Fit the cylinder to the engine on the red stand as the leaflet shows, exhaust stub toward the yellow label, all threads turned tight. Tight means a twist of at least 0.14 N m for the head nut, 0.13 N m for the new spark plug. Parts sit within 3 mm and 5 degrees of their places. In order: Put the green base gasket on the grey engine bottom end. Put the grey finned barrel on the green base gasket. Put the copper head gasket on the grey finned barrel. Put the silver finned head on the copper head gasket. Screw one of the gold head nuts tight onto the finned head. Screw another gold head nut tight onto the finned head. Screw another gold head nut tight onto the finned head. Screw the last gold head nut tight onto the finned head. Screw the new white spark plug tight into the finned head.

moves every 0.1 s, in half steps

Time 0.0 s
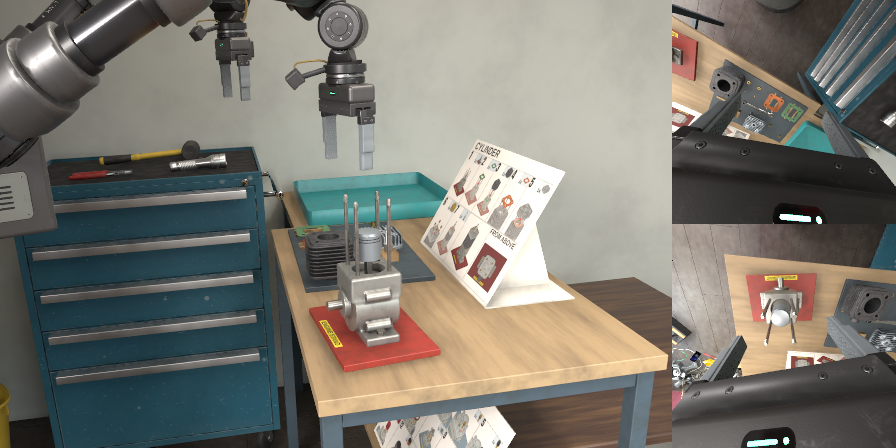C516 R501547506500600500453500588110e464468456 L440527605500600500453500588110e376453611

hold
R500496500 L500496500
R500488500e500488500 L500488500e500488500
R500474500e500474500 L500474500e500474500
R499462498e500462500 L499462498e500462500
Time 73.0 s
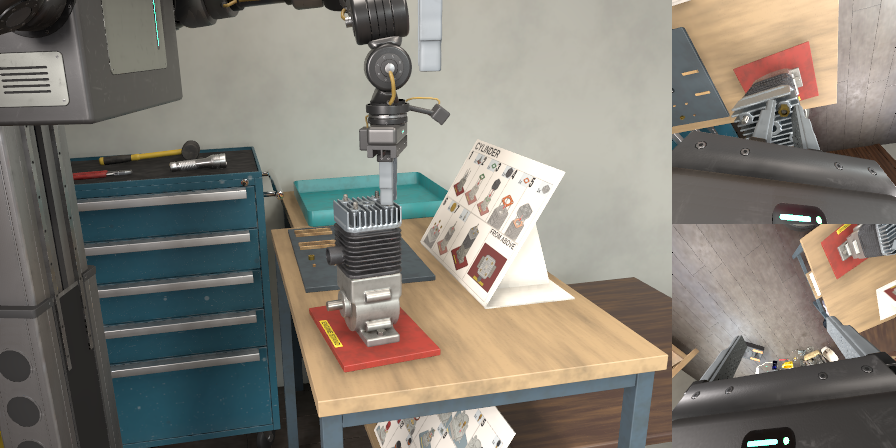C516 R523505421500600500511500599110e464426401 L518563501500600500474500403023e503469555

L500500500500388500500e500500500
L501502502500388500500
L500498500500388500500e500494500
L500498500500388500500e500492500
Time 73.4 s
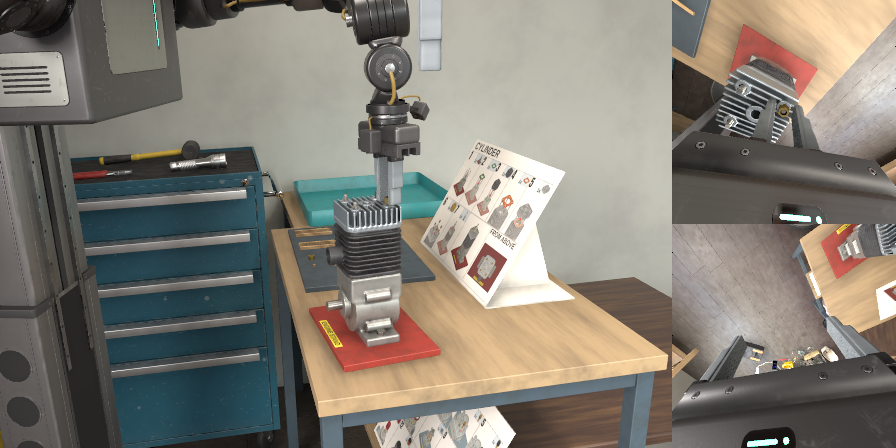C516 R523505421500600500511500599110e464426401 L518563501500600500560500420023e503470555

L500498500502388499500e499494496
L498502501500388500500e500502500
L500500500500388500500e500500500
L500500500500388500500e500496500
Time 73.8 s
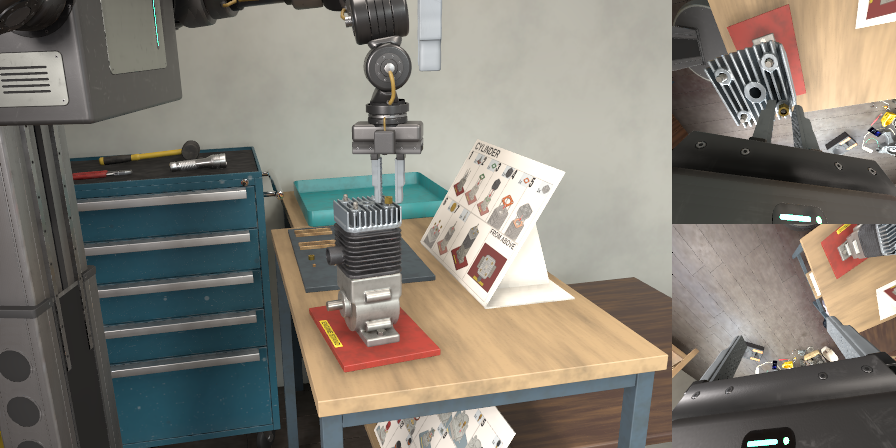C516 R523505421500600500511500599110e464426401 L518563501500600500599500488023e503469555

L500500500500388500500e500500500
L500500500500388500500e500496500
L498500501500388500500
L498498501500388500500e500500500
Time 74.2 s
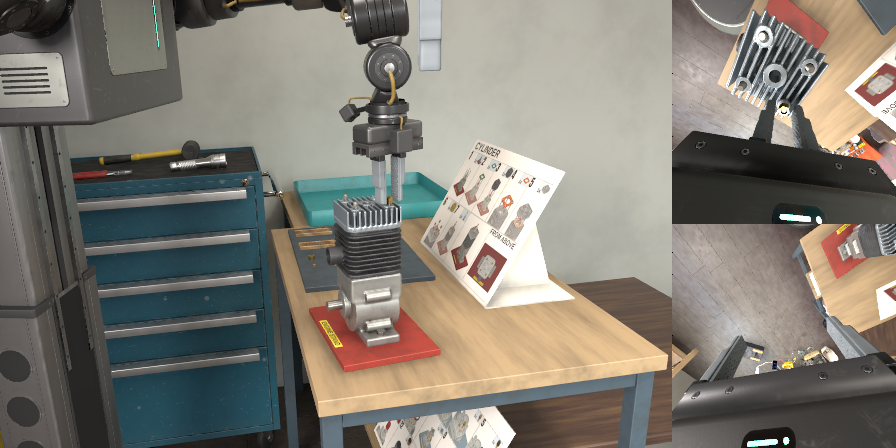C516 R523505421500600500511500599110e464426401 L518563501500600500583500555023e503470555

L498500501500412500500
L500500500500456500500e500494500
L500502500500488500500
hold
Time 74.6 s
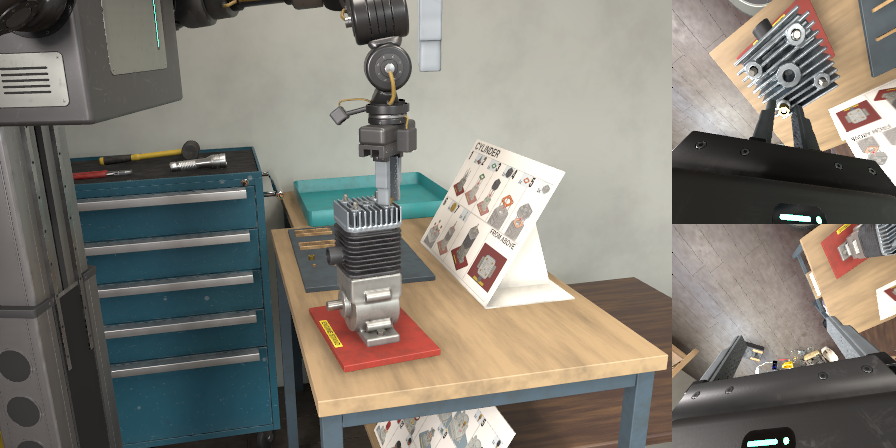C516 R523505421500600500511500599110e464426401 L518563501500600501555499584023e503469555

hold
L498500501500500500486
hold
L500500500
hold
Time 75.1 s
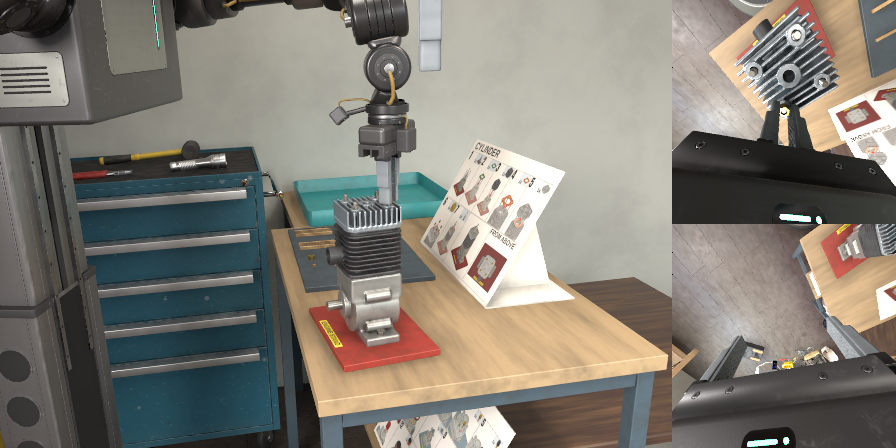C516 R523505421500600500511500599110e464426401 L518563501500600501555499584013e503469555

L500500500500526500500
L500500500500568500500
L500500500500598500500
L500500500500610500500e495470491
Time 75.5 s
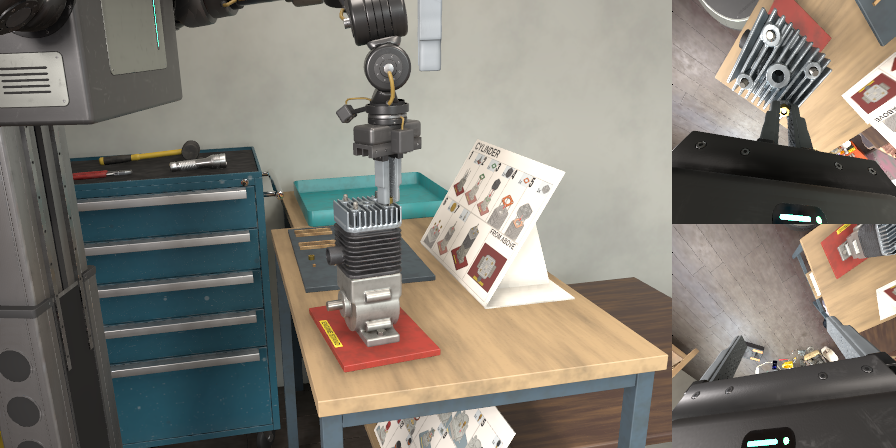C516 R523505421500600500511500599110e464426401 L518563501500600500578500563012e503467554

L500500500500612500500
L500500500500614500500
L500500500500614500500e491468484
L500500500500612500500
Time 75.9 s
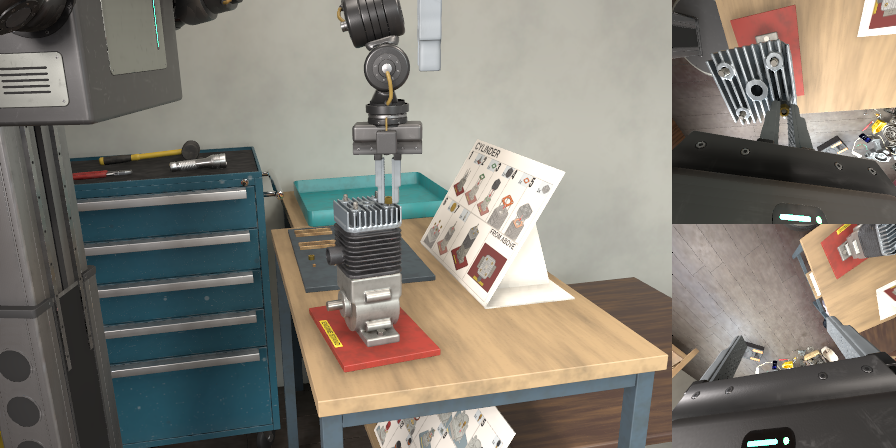C516 R523505421500600500511500599110e464426401 L518563501500600500597500477012e502461552

L500500500500612500500
L500500500502612499500e495488491
L500500500502612499500e500500500
L500500500500614500500
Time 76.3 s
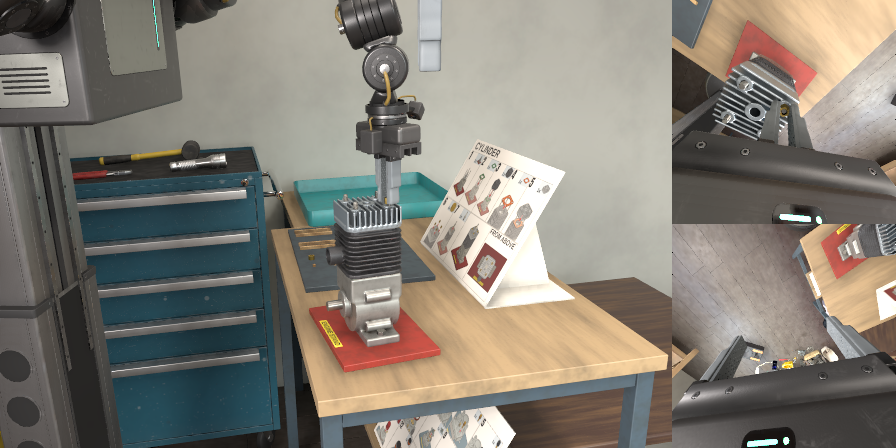C516 R523505421500600500511500599110e464426401 L517563501500600500551500414012e501458550

L500500500500612500500e500500500
L500500500500612500500e500502500
L500500500500612500500e500500500
L500500500500612500500e500500500
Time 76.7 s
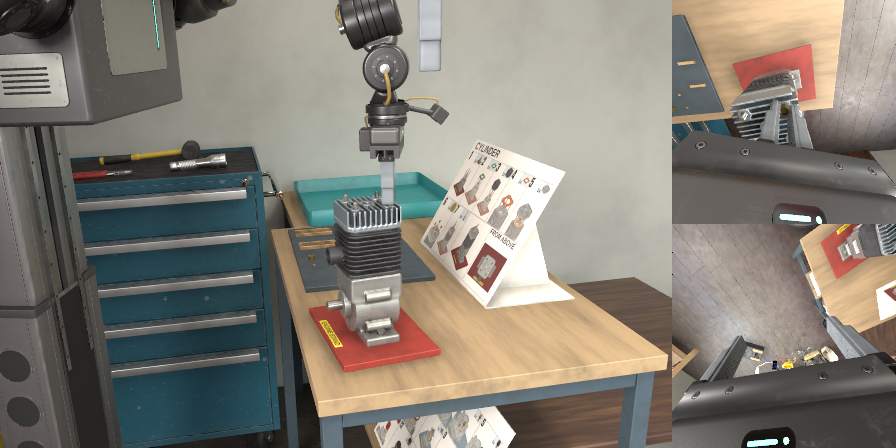C516 R523505421500600500511500599110e464426401 L517563501500600500474500404012e500457550

L500500500500612500500e499498496
L500500500500612500500e500500500
L500500500500612500500e503506503
L500500500500612500500
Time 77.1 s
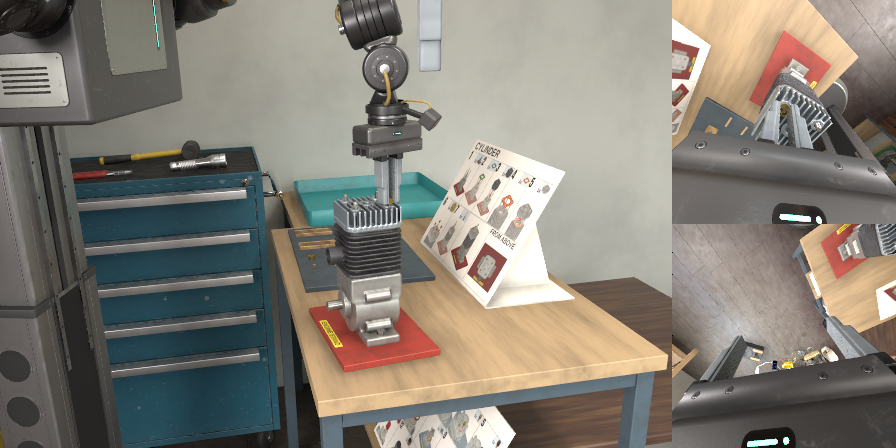C516 R523505421500600500511500599110e464426401 L517563501500600500412500452012e501458550

L500500500500612500500e500500500
L500500500500612500500e500502500
L500500500500612500500e500500500
L500500500500612500500e500502497
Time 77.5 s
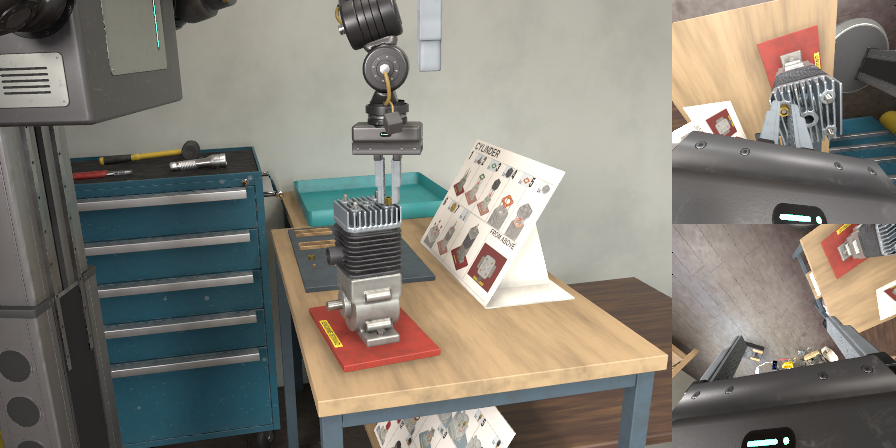C516 R523505421500600500511500599110e464426401 L518563501500600500405500530012e500457550

L500500500500612500500e500502497
L500500500500610500500e500500500
L500500500500588500500
L500500500500546500500
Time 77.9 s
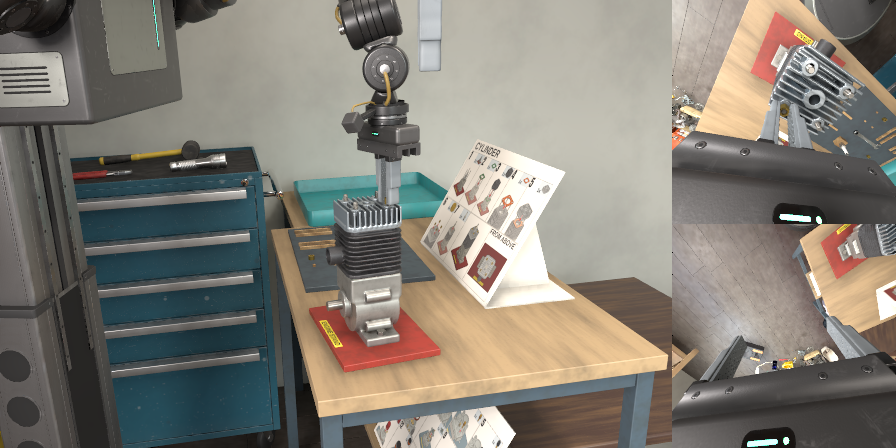C516 R523505421500600500511500599110e464426401 L518563501500600500450500587012e500457549

hold
hold
L500500500500500500511
hold
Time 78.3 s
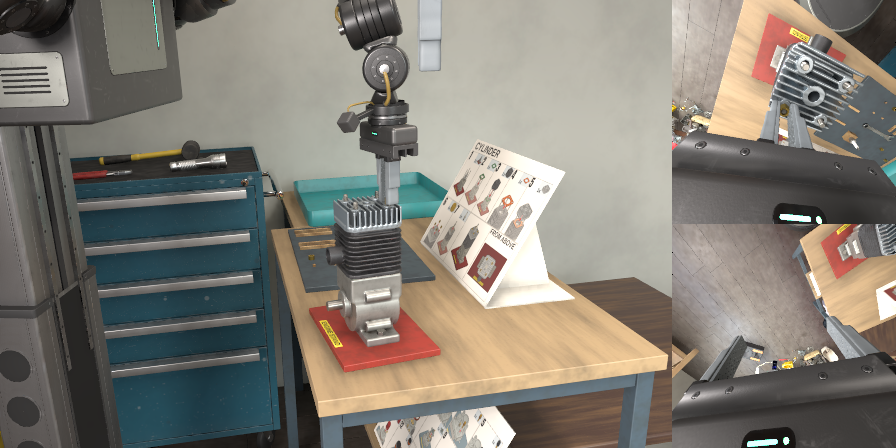C516 R523505421500600500511500599110e464426401 L518563501500600500456500590012e500457549

hold
hold
L500500500500492500500
L500500500500456500500
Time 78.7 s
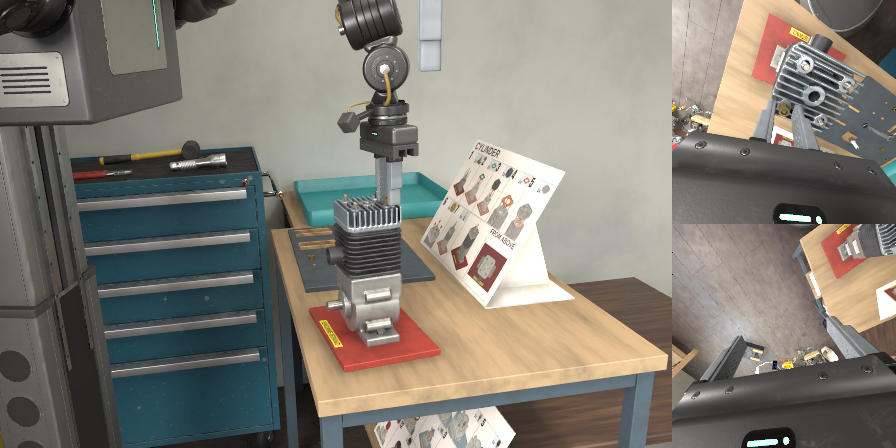C516 R523505421500600500511500599110e464426401 L518563501500600500454500589023e500457549

L500500500500414500500
L498500501500392500500
L498500501500388500500
L500500500500388500500
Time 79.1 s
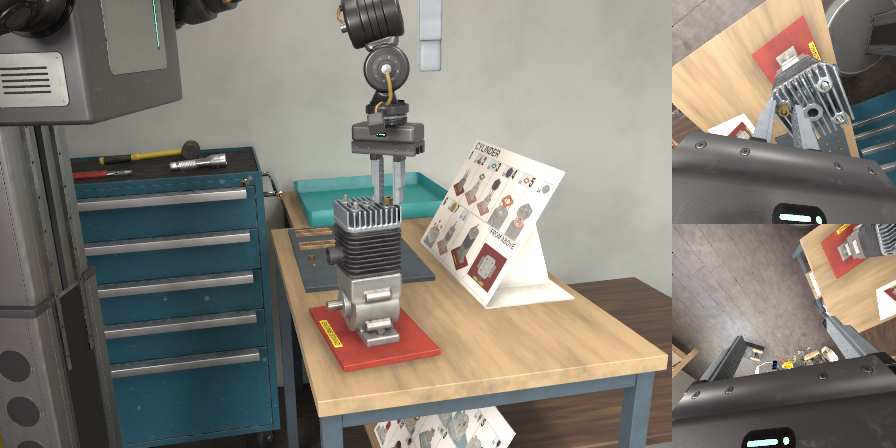C516 R523505421500600500511500599110e464426401 L518563501500600500408500540023e502462552

L500500500500386500500
L500500500500386500500
L498500501500390500500
L500500500500390500500
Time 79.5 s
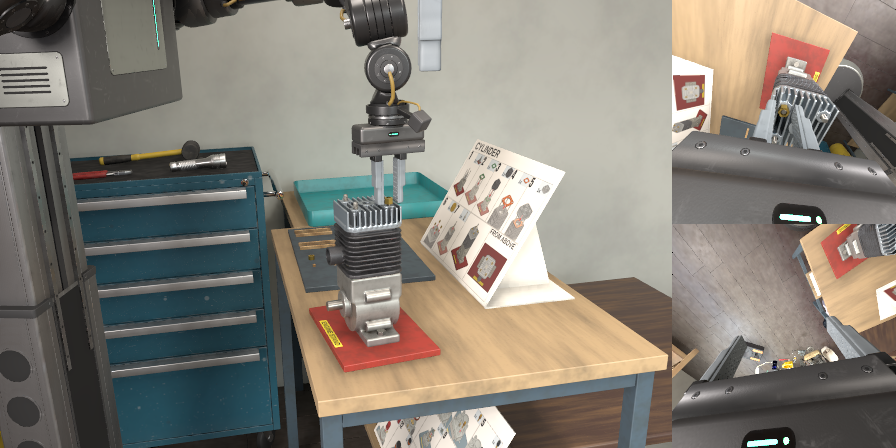C516 R523505421500600500511500599110e464426401 L517563501500600500408500461023e503468555

L500500500502388499500e501508502
L500500500500388500500e500502500
L500498500500388500500e500496500
L498500501500388500500e500502500
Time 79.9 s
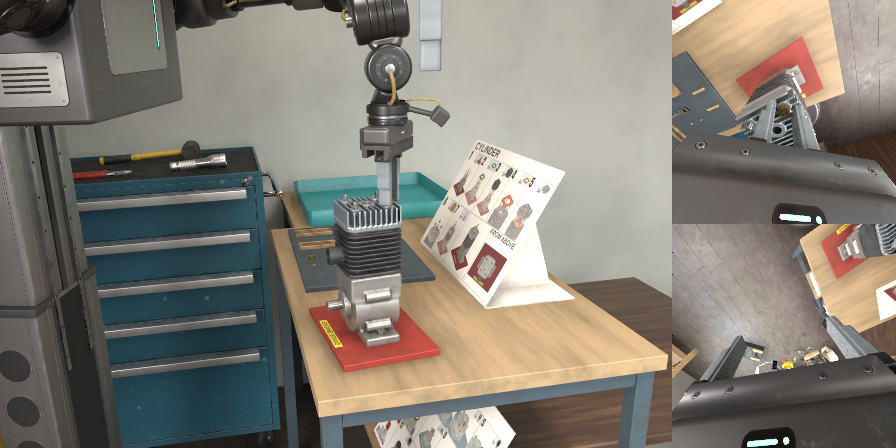C516 R523505421500600500511500599110e464426401 L518563501500600500465500406023e503470555

L500500500502388499500e499498496
L500500500500388500500e500504500
L500498500500388500500e500500500
L498500501500388500500e500496500
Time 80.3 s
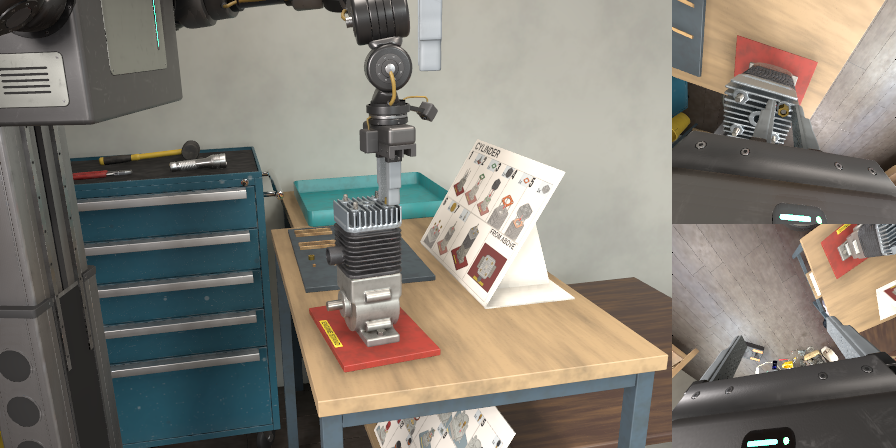C516 R523505421500600500511500599110e464426401 L518563501500600500543500410023e503470555

L499500498500388500500e500496500
L500500500500388500500e500500500
L500500500500388500500e500502500
L498500501500388500500e500502500
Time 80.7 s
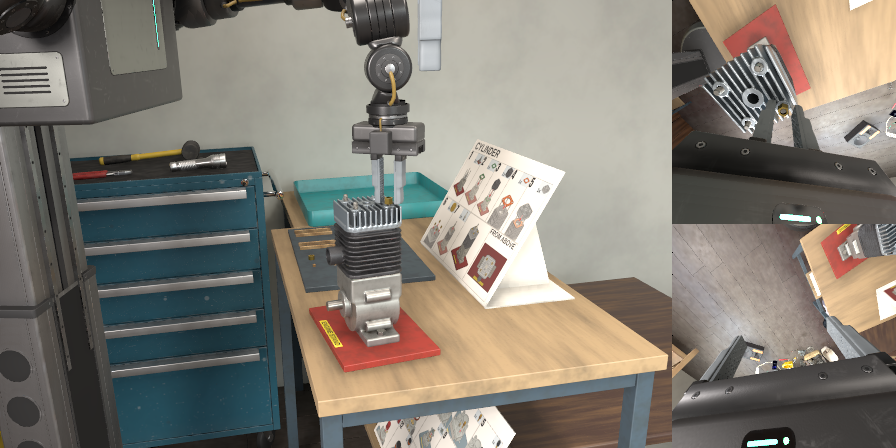C516 R523505421500600500511500599110e464426401 L518563501500600500591500459023e503470555

L498500501500388500500e500502500
L500500500500388500500e500496500
L500500500500386500500
L500498500500388500500e500500500
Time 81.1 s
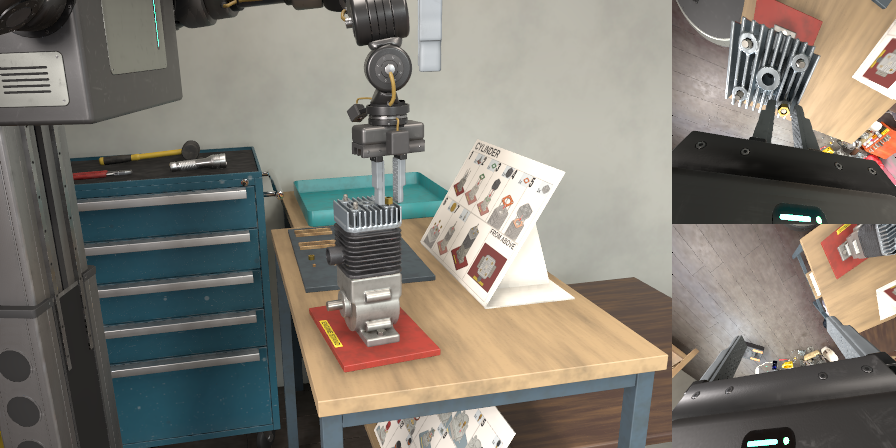C516 R523505421500600500511500599110e464426401 L518563501500600500589500546023e503470555

L500500500500396500500
L500500500500432500500e500500500
hold
hold
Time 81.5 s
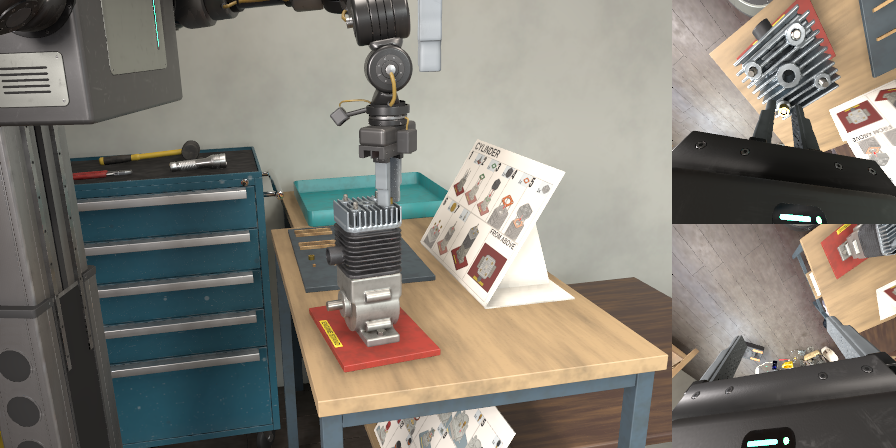C516 R523505421500600500511500599110e464426401 L518563501500600500555500583023e503470555

hold
L500498500500500500486
hold
hold
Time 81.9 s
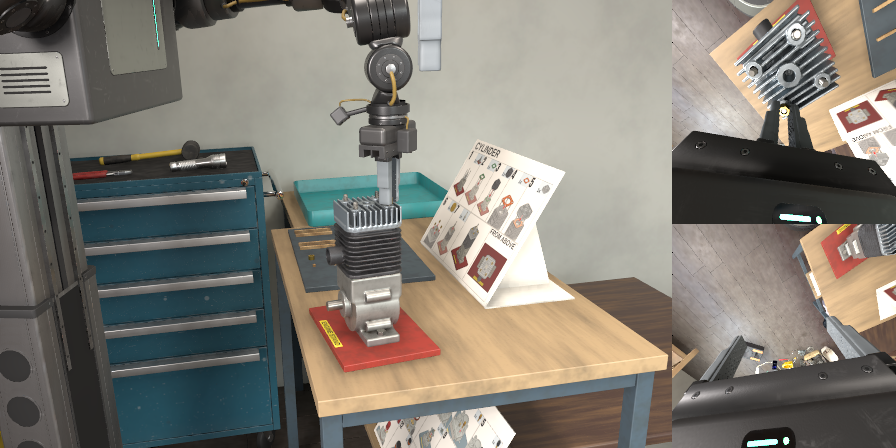C516 R523505421500600500511500599110e464426401 L518563501500600500555500583012e503470555

hold
L500500500500508500500
L500500500500544500500
L500500500500586500500
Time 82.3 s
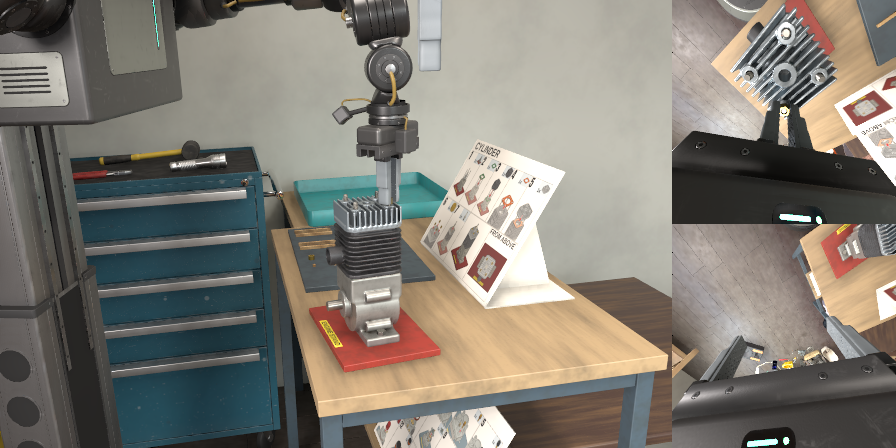C516 R523505421500600500511500599110e464426401 L518563501500600500571500570012e503470555

L500500500500608500500
L500500500500612500500e495468491
L500500500500612500500
L500500500500612500500
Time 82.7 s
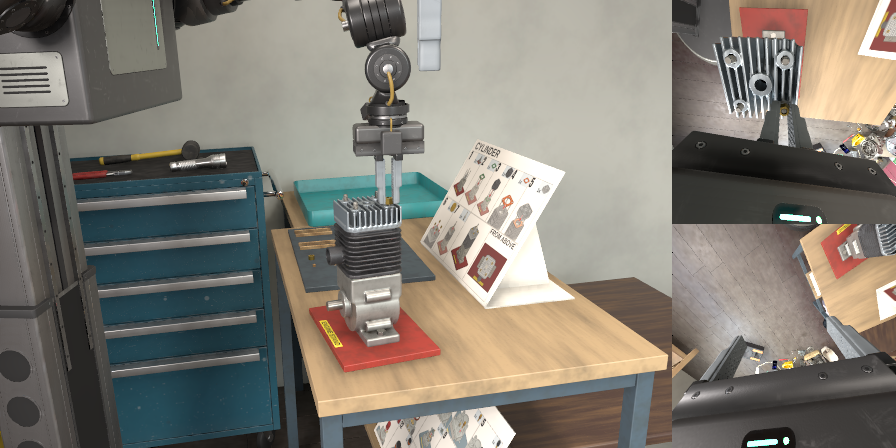C516 R522505421500600500511500599110e464426401 L517563501500600500600500498012e502464553

L500500500500612500500
L501500502500612500500e491470484
L501500502500612500500
L501500502502612499500e495486491
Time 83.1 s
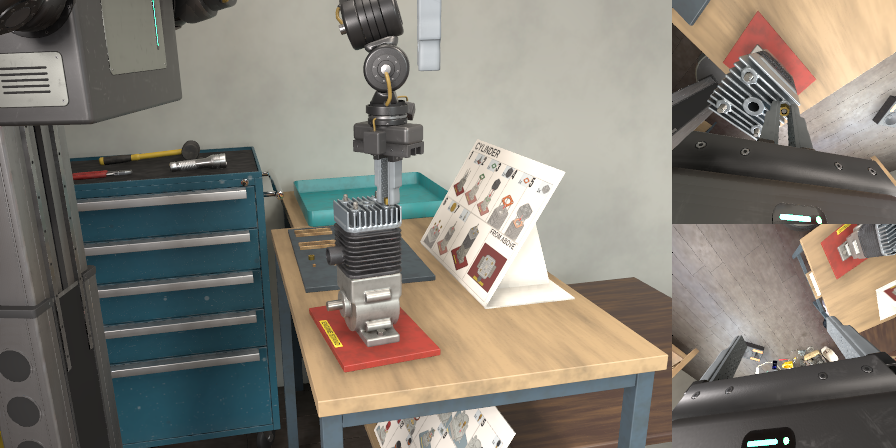C516 R522505421500600500511500599110e464426401 L517563501500600500568500427012e501459550

L501500502500612500500e499496498
L501500502500614500500e499496498
L501500502500612500500e500500500
L503500500499612498500
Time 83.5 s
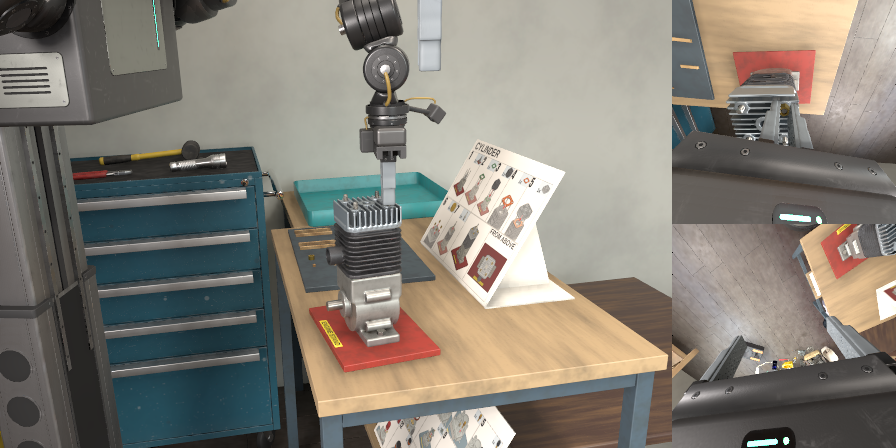C516 R522505421500600500511500599110e464426401 L517563501500600500493500400012e501458550

L502500499499612498500e500498500
L502500499500612500500e500500500
L502500499500612500500e501504502
L502500499500612500500e501504502
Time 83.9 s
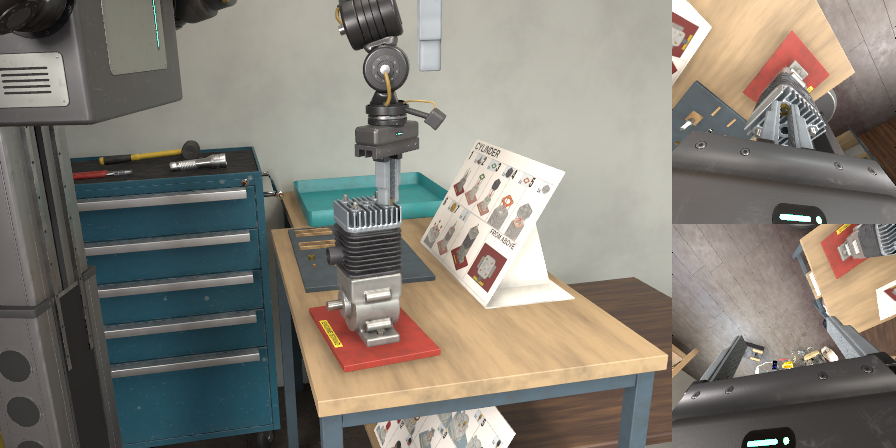C516 R523505421500600500511500599110e464426401 L517563501500600500424500435012e500458549

L502500499500612500500e501504502
L502500499500612500500e499496498
L502500499500612500500e500500500
L502500499500614500500
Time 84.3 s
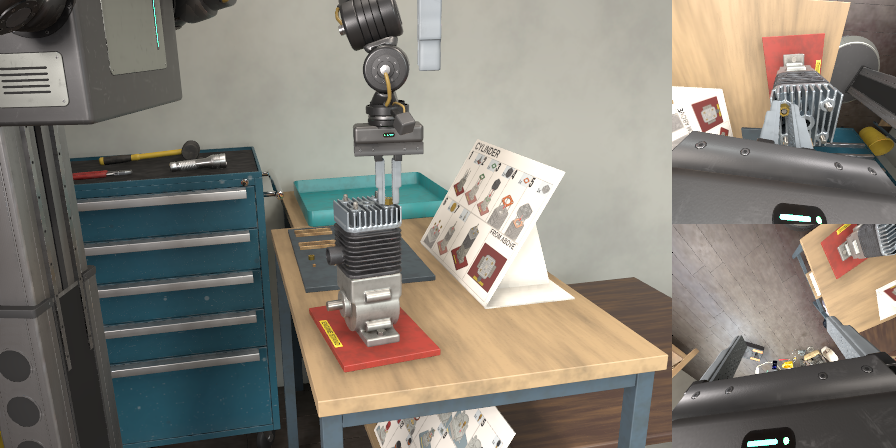C516 R522505421500600500511500599110e464426401 L518563501500600501401500510012e500458549

L502500499500614500500e499496498
L499500498500612500500e501504502
L499500498500612500500
L499500498498604501500
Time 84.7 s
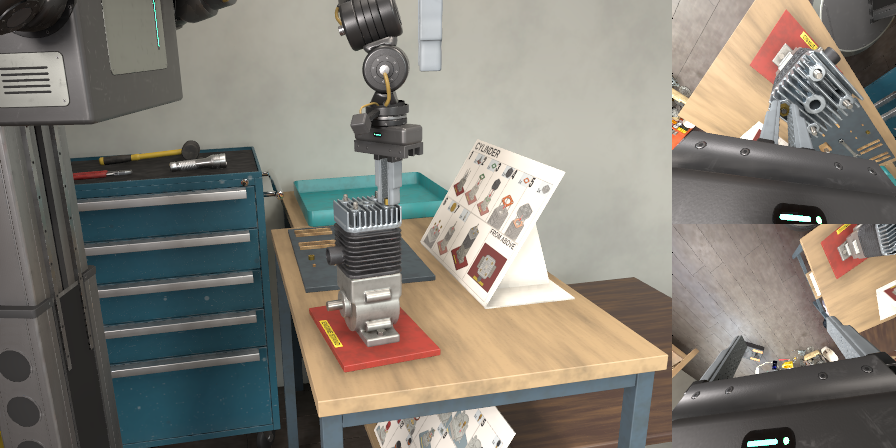C516 R523505421500600500511500599110e464426401 L518563501500600500438500579012e500457549

L499500498500568500500
hold
hold
hold
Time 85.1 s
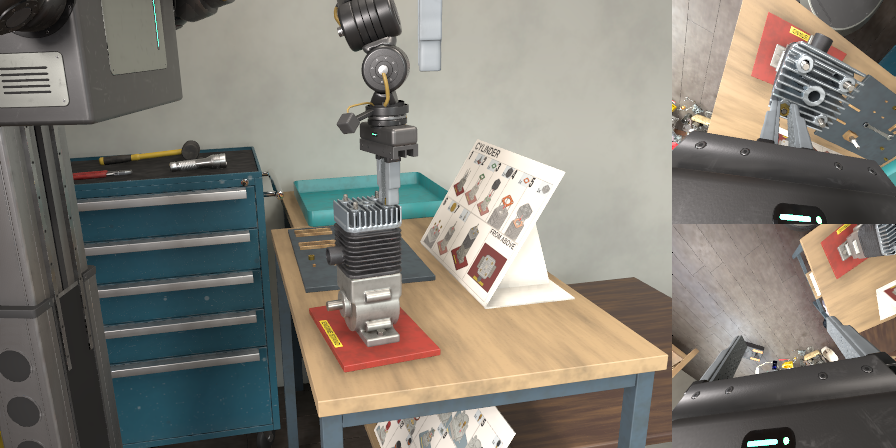C516 R523505421500600500511500599110e464426401 L518563501501600500456500590012e499455548

L499500498498500501511
hold
hold
hold
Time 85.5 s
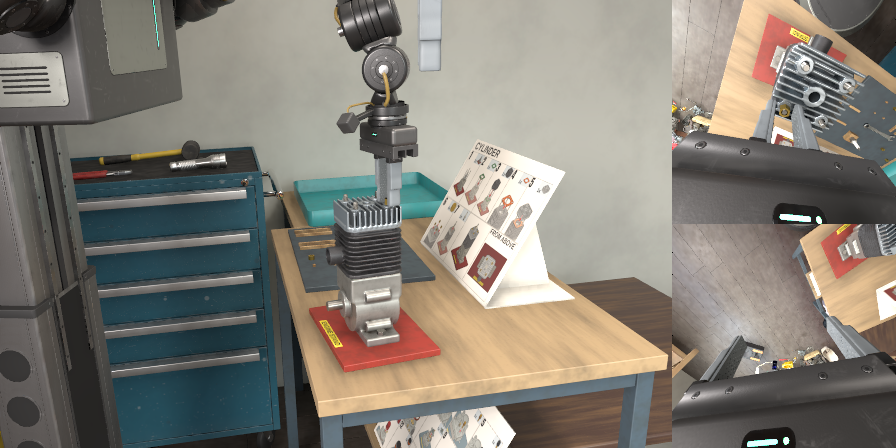C516 R523505421500600500511500599110e464426401 L517563501500600500456500590023e499455548

L501500502500492500500
L500500503500454500500
L500500503500414500500
L500500500500392500500
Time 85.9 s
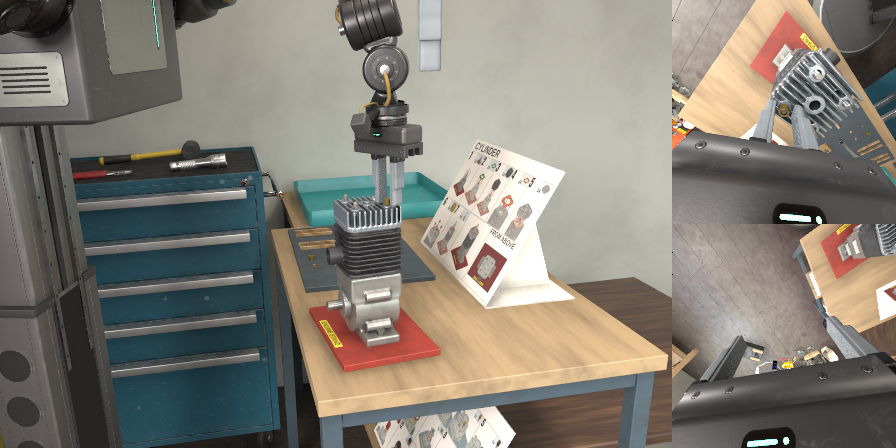C516 R523505421500600500511500599110e464426401 L517563501500600500431500572023e500457549

L500500500500388500500
L500500500500388500500
L500500500500388500500
L500500500500388500500
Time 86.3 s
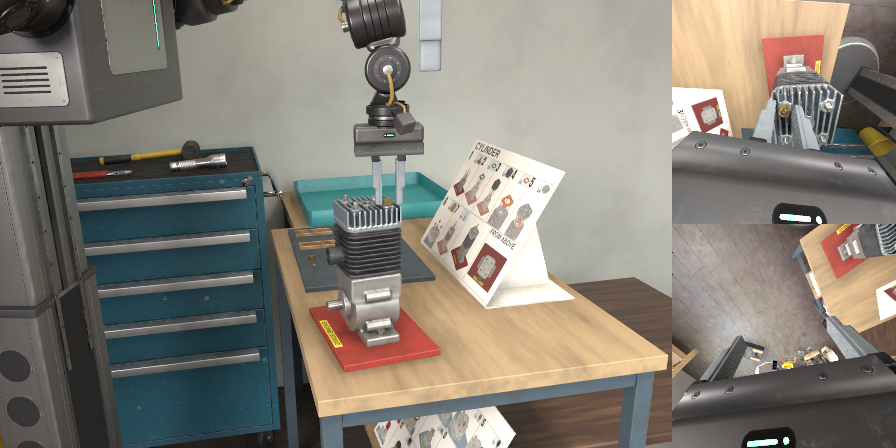C516 R523505421500600500511500599110e464426401 L518563501500600500400500500023e502464553

L500500500500388500500
L498500501500388500500
L498500501500390500500
L500500500502388499500e501510502
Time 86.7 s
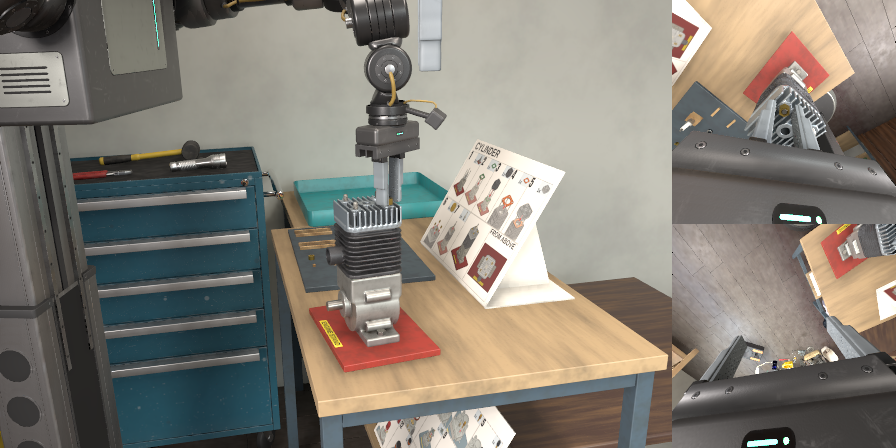C516 R523505421500600500511500599110e464426401 L518563501500600500438500421023e503470555

L499500498502388499500e500502497
L500498497500388500500e499496496
L500500500500388500500e500504500
L500500500500388500500e500500500
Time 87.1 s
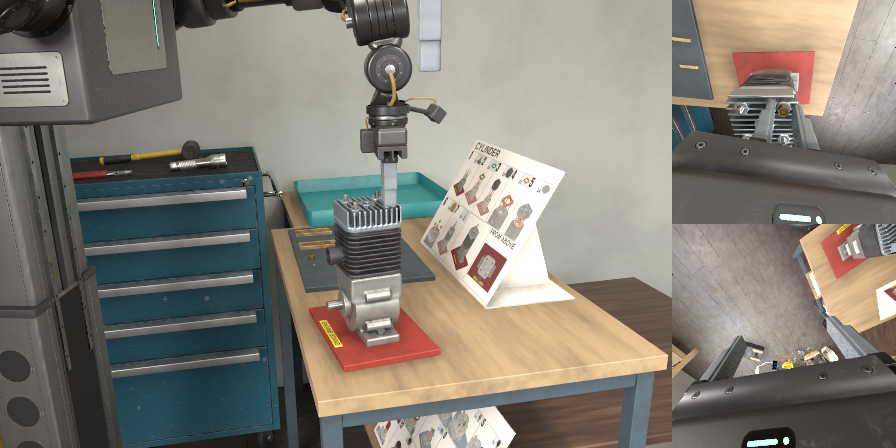C516 R522505421500600500511500599110e464426401 L518563501500600500514500401023e503470555

L498500501500388500500e500496500
L500498500499388498500e499494498
L498500501500388500500e500500500
L498500501500388500500e500504500
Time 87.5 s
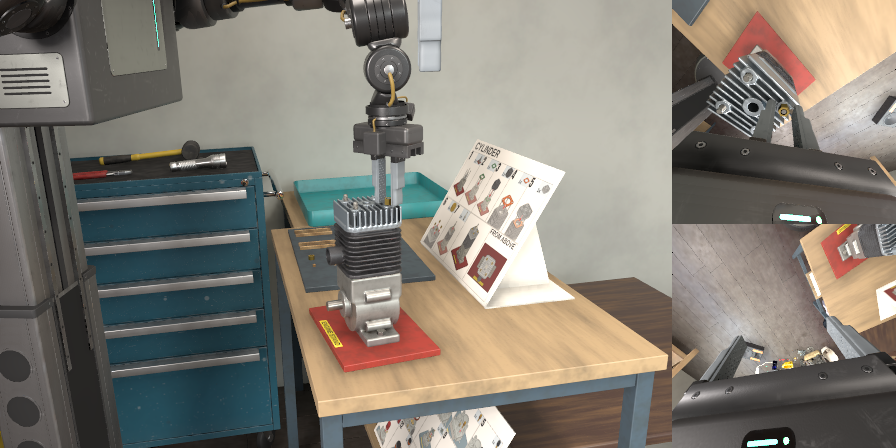C516 R523505421500600500511500599110e464426401 L518563501500600500581500441023e503470555

L500500500500388500500e500502500
L500502500500388500500e500506500
L500498500500388500500e500494500
L500500500500388500500
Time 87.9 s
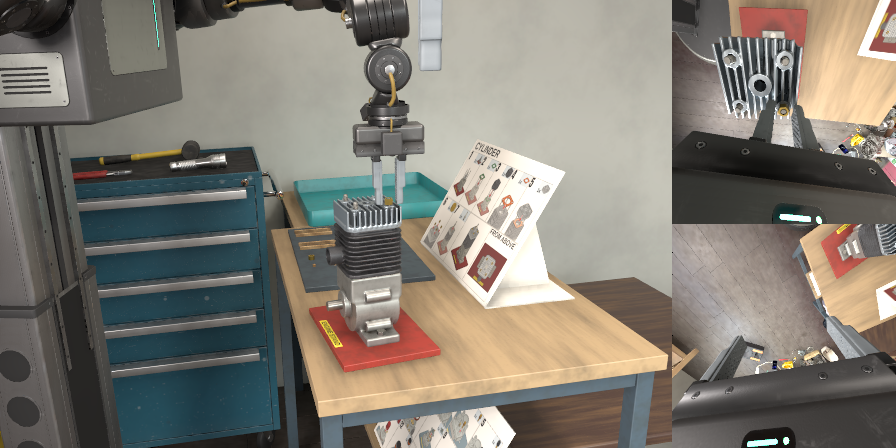C516 R523505421500600500511500599110e464426401 L518563501500600500598500518023e503470555

L500500500500388500500e500496500
L498500501500388500500
L500498500500396500500
L500502500500434500500e501512502
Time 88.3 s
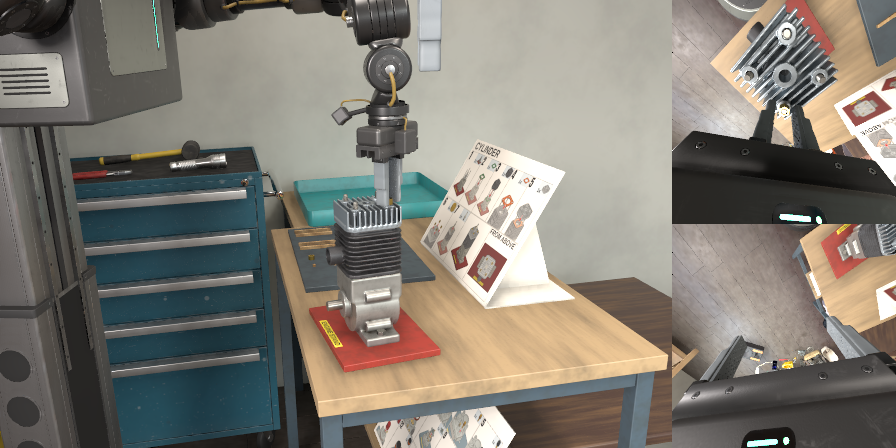C516 R522505421500600500511500599110e464426401 L518563501500600500559500581023e504472556

L500500500500474500500
hold
hold
L500500500500500500486
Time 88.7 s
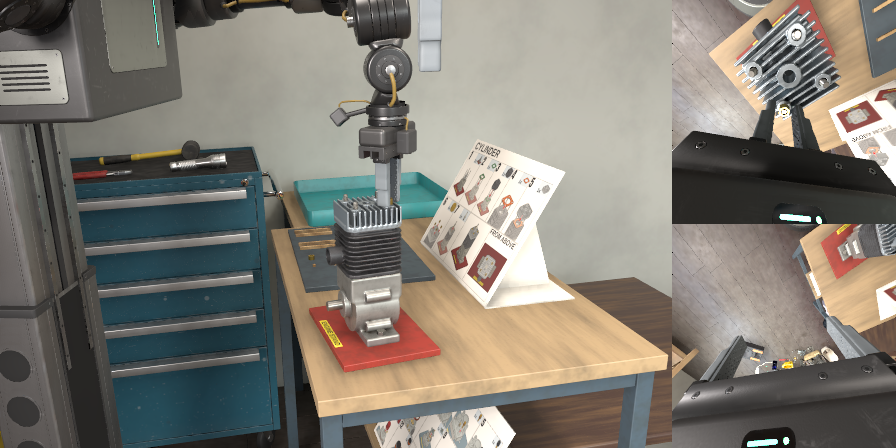C516 R523505421500600500511500599110e464426401 L518563501500600501555500583023e504472555

hold
hold
hold
L500498500499508498500
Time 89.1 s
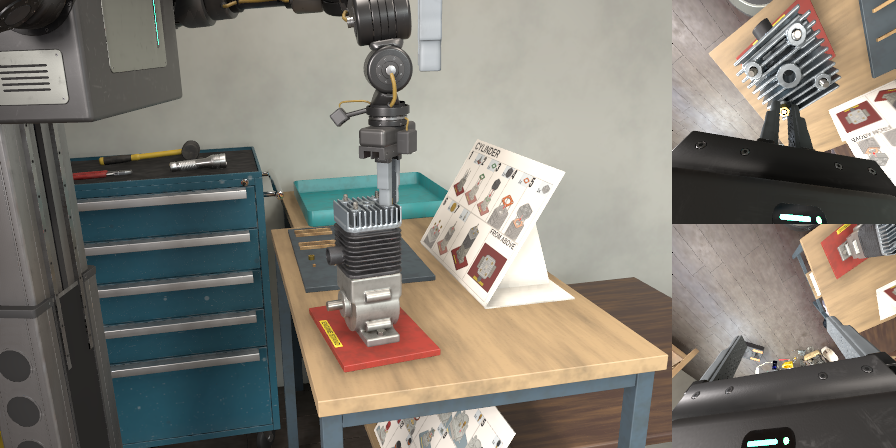C516 R523505421500600500511500599110e464426401 L518563501500600501555500583012e504472555

L500498500500546500500
L500500500500586500500
L500500500500606500500
L500500500500612500500e495468491
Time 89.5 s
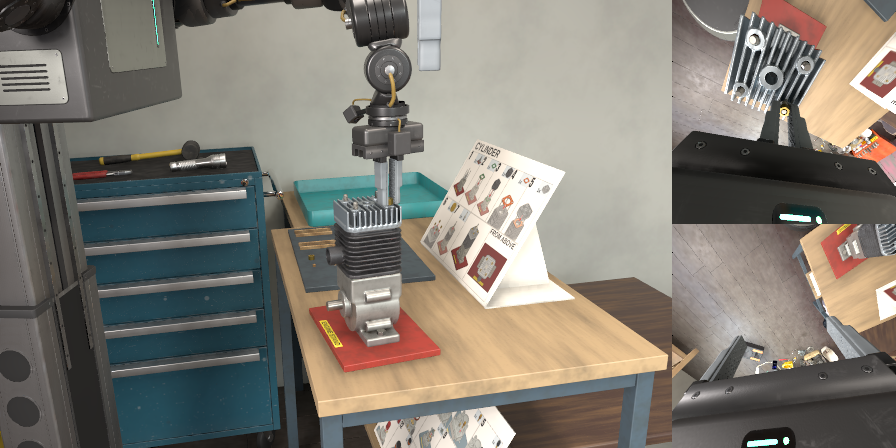C516 R522505421500600500511500599110e464426401 L518563501500600500593500537012e503469555

L500500500500612500500
L500500500500612500500
L500500500502612499500
L501500502502612499500e493470485
